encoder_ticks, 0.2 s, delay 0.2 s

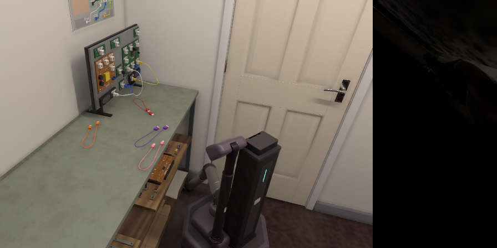R joints 31 103 21 54 -71 -58 12, 726 -44 -11, 67 33 -67, 60 30 74, 0, tips 69 88 87, 24 72 121, 5 79 129, -14 72 122, -32 58 104. Torso joints 12. Base. Camera -660 954 1667, 64 -55 -53, -62 -78 7
2400,3221,2291,2661,1245,1393,2183,0,69,88,87,24,72,121,5,79,129,-14,72,122,-32,58,104,12,0,0,2048

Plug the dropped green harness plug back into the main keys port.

2412,3216,2286,2680,1244,1383,2175,0,68,89,87,24,70,121,5,76,129,-13,69,122,-31,55,103,12,0,0,2048
